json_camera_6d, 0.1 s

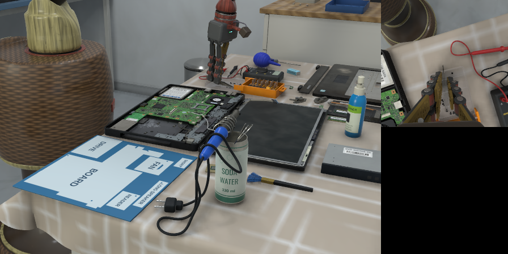R 82 -161 1486, -11 88 46, 64 -29 71, 11. Base. Camera 457, 1 -92 -39
{"arm": {"position": [0.082, -0.161, 1.486], "rotation": [-0.762, -0.378, 0.526, 0.638, -0.293, 0.713], "gripper": 0.011}, "base": [0.000, 0.000, 0.000]}

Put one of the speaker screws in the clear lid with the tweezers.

{"arm": {"position": [0.081, -0.162, 1.487], "rotation": [-0.762, -0.377, 0.526, 0.637, -0.293, 0.713], "gripper": 0.007}, "base": [0.000, 0.000, 0.000]}
